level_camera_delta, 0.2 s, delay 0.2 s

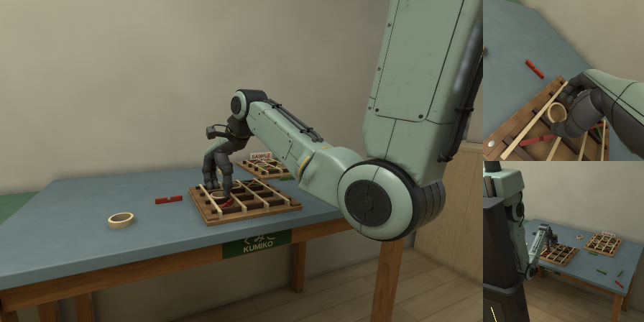R -63 228 666, 1 100 1, -56 0 83, 59, tips 19 17 149, 31 95 150, 8 95 150, -13 49 79. Base. Camera 278, 0 22 98, 100 0 0

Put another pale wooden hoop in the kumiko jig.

R493502510499500501499t500499500i500500500m500500500r500501500 B500500500
